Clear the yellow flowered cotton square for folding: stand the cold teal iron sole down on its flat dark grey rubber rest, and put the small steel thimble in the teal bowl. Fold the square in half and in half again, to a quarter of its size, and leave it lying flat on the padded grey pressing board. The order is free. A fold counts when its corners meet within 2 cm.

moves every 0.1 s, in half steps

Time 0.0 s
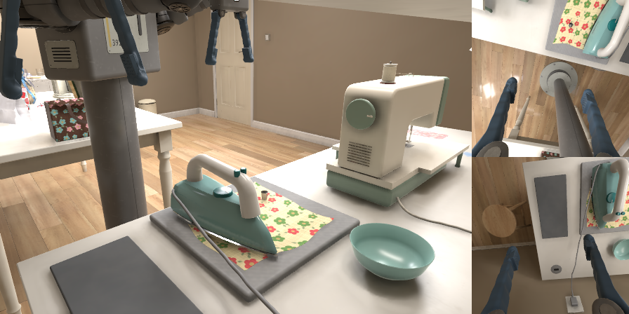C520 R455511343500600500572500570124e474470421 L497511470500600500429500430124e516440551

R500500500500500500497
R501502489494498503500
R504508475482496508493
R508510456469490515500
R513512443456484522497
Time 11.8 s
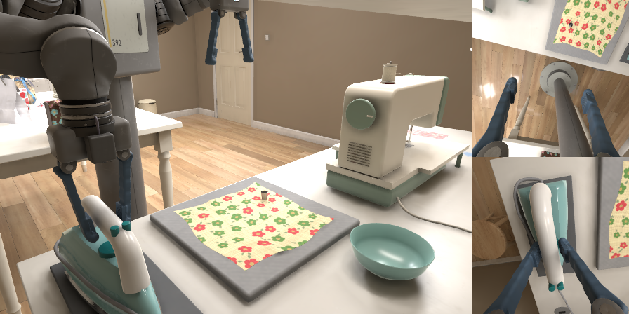C520 R449567357500600500576500565045e367485356 L497511470500600500428500430124e516440551

R497504501500500500533
hold
hold
hold
hold
R500490500
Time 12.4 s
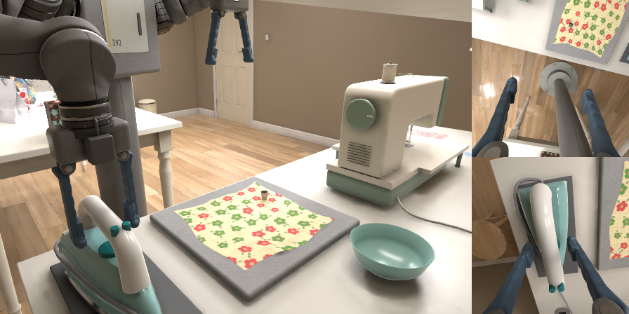C520 R448567357500600500576500565066e366485356 L497511470500600500429500430124e516440551

R500474500 L500500500500500500493
R501442498499496497500 L503500504500496500500
R505416503497494494497 L505502507500492500472
R521400520493490492500 L513504514500482500500
R541402543491488488492 L518508521500472500460
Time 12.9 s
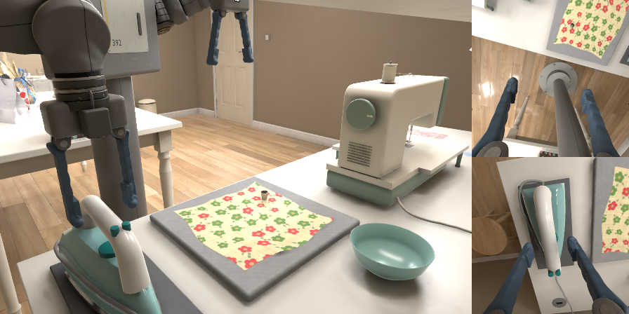C520 R449556357503600498574499567063e364481356 L498511471500600500431500428113e516440552

R566432570491488488500 L528510529500462500460
R585468590490486485494 L533510536500454500460
R598494604488484484500 L533510536500454500472
R604508609487484482495 L530510532500458500481
R605516612485482481500 L521508525500468500500
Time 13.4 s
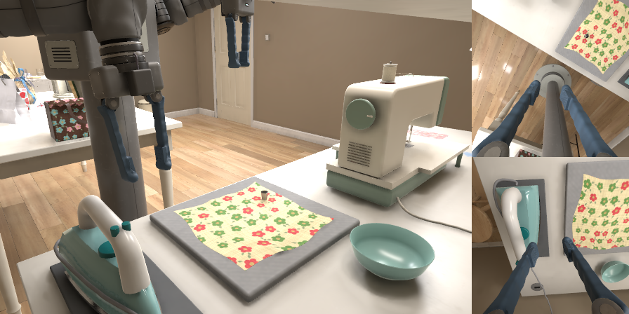C520 R465548374513599491567498574047e377489355 L503513477500600500453500411038e517442559

R605522612486482479497 L515506518500478500500
R605528612486482479500
R604534611486482479500
R602542610486482479500
R598550608486480479500
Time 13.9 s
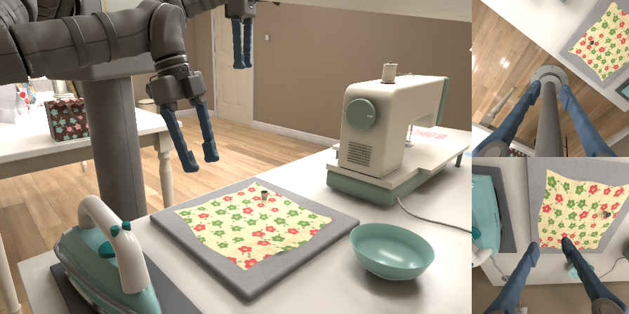C520 R485554395527595484558497582044e399504359 L505513479500600500462500407038e517443562

R597558605486482479500
R594564604486482479500
R595566602486482479500
R593568601488482480500
R587564595489484483500
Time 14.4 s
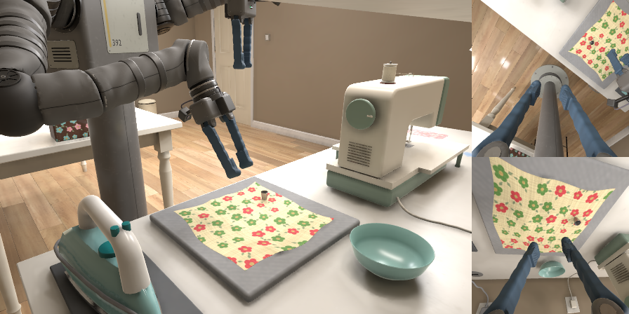C520 R504566415541589480547498588044e416520372 L505513479500600500462500407038e517443561

R577558585488486484500
R559546567490488485500
R543532546492488486500
R525520525
hold
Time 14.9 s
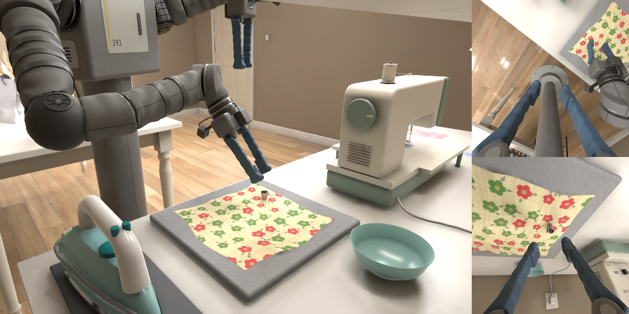C520 R516574428551583478539500592044e424529382 L505513479500600500462500407038e517443561

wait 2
R500500500
hold
R500502500
R501510498
R504526497500500500496
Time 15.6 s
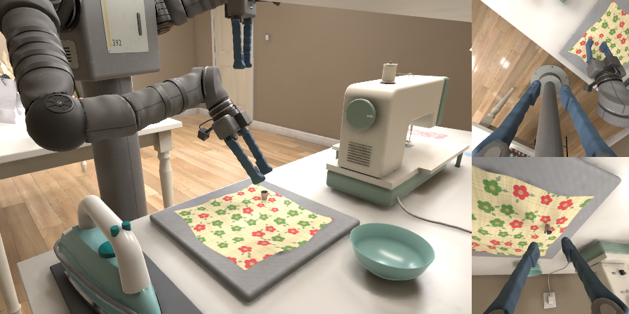C520 R516575428552583479539500592044e424529383 L505513479500600500462500407038e517443562

R507548495
R510564494500500500494
R509564496
R506552497
R504534497
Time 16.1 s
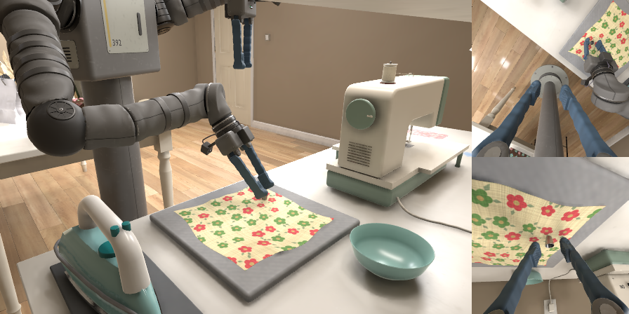C520 R518586427551583478539500592038e423532385 L505513479500600500462500407038e517443562

hold
hold
R500502500500500500462
hold
hold
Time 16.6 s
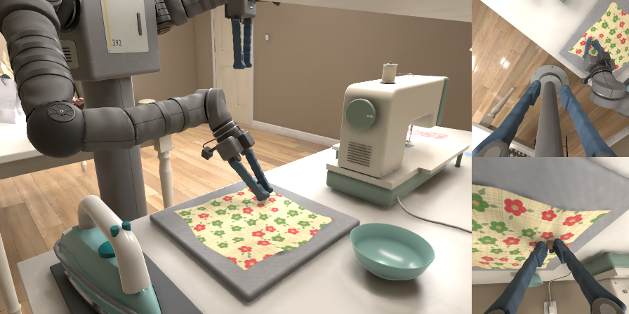C520 R518588427551583478539500592015e422533385 L505513479500600500462500407038e517443562

hold
R500498500
R500490500
R500478500
R500458500e509484491
R500442500e513480489
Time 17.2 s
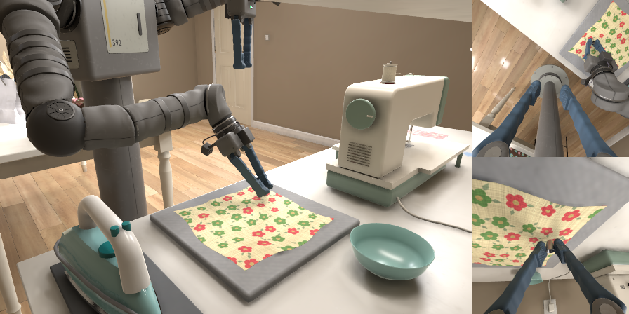C520 R518584427552583478539500592015e423532384 L505513479500600500462500407038e517443562

R500442500e513480489
R500452500
R500470500
hold
hold
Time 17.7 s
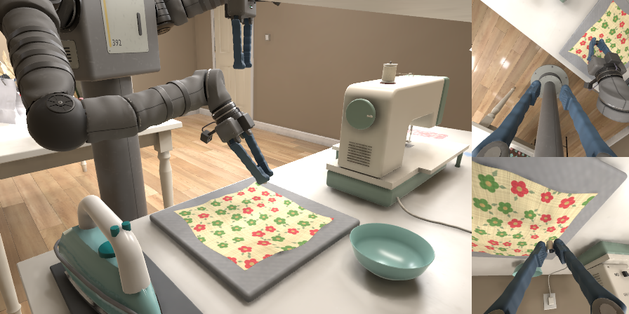C520 R518576427551583478539500592015e425529383 L505513479500600500462500407038e517443562

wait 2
R507500490
R518500480
R536498458499500497500
R552496437
R571494416497500496500
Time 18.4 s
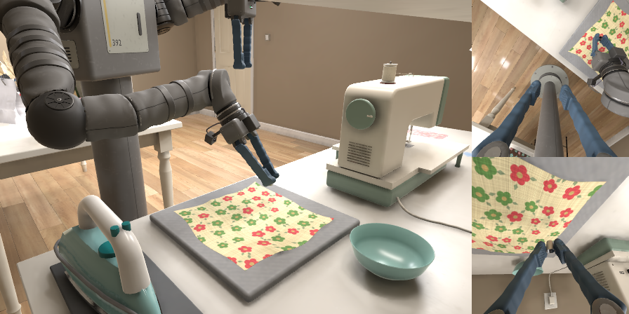C520 R522576422552583478539500592015e425528382 L505513479500600500462500407038e517443562

R585492398
R592490389498500495500e520462484
R594490385498500495500e526462487
R594490385498500495500
R594490385498500495500
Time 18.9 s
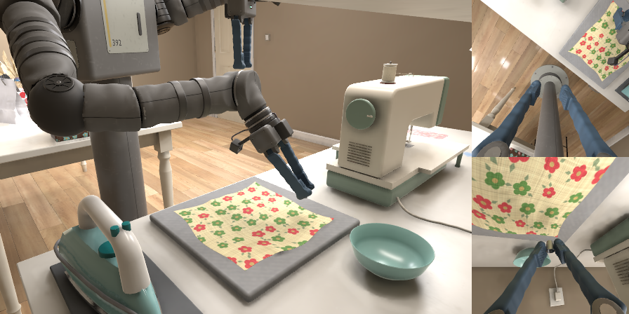C520 R539575402553581477539500592015e429521379 L505513479500600500462500407038e517443562

R596490386498500495500
R596492386498500495500
R594498390497500494500
R588508393
R578522406
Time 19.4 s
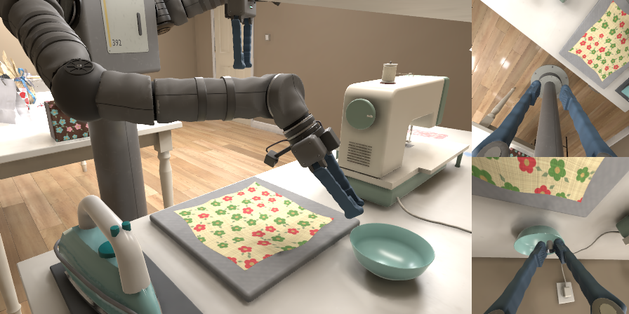C520 R557574380555580477539500592015e439515383 L505513479500600500462500407038e517443562

R566532420
R550536441
R533532461
R519522478
hold
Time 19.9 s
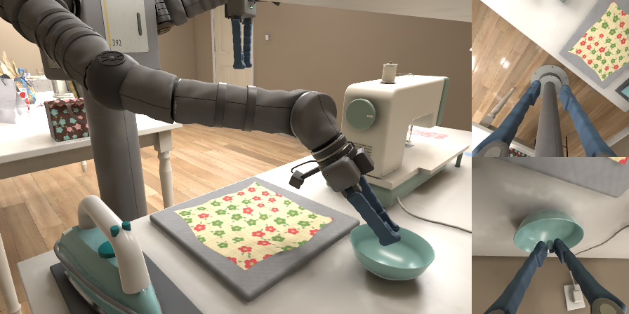C520 R567580368556579476539500592015e449513391 L505513479500600500462500407038e517443561

hold
hold
hold
R500512500
R499526502
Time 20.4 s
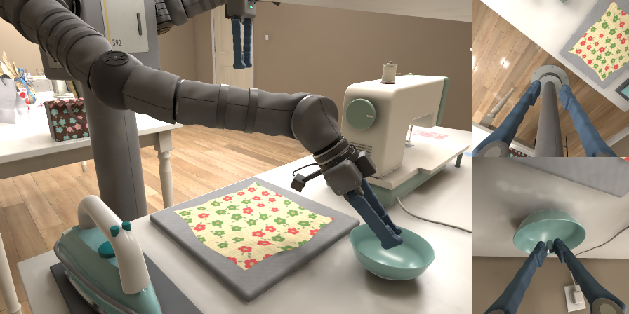C520 R568581367556579476539500592015e449513392 L505513479500600500462500407038e517443562

R499546502
R499558502
R499554502
R499540502500500500513
R501524503
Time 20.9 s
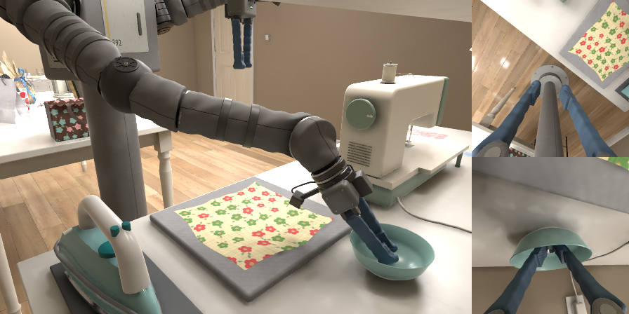C520 R567590368556579476539500592015e451516396 L505513479500600500462500407038e517443562

R500512500
hold
hold
hold
R500498500
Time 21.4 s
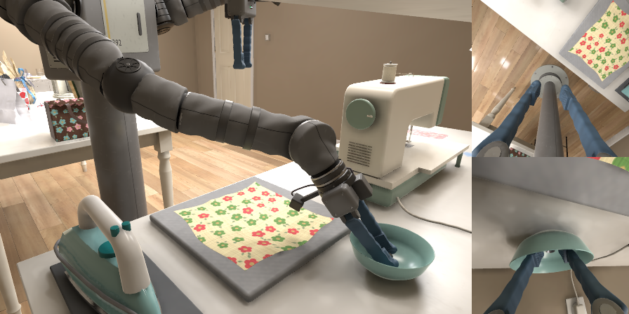C520 R567591368556579476539500592028e452516397 L505513479500600500462500407038e517443562

R499488502
R497472501 L500502500500498500500
R494442503500492504500e482478458 L504508493500492500500
R484416505499484511500 L507516483500484500500
R458404514498474517500 L515534465500476500500
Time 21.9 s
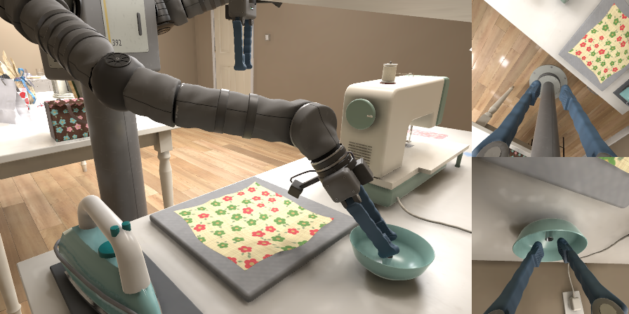C520 R566582368555580478535502594028e449514392 L506515478500600500467500406038e518443561

R426412523497466523503 L522552446500470500500
R391440534496460528500 L533572427500466500500
R367468539497456530505 L538586414500462500500
R353490545498452533500e406486422 L540594406500460500500
R345500546497450535500 L542598402499456497500
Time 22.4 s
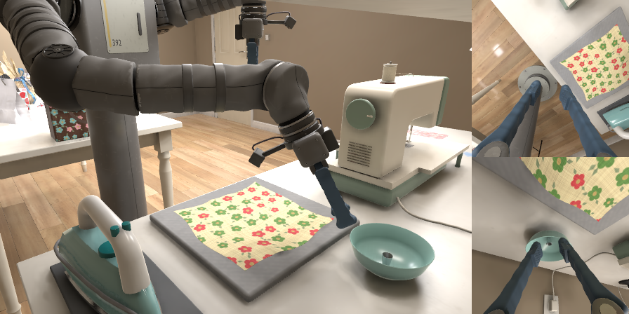C520 R545573375545589489508508599033e434510376 L512529463499600501490500401038e520452547

R345504546498448538500 L542598402499454497500
R343506546498448538503 L543598400499454497500
R344506545498448538500 L543600400498452499500
R344506545498448538500 L542602402498452499500
R344510545498448538500 L539606407498452499500
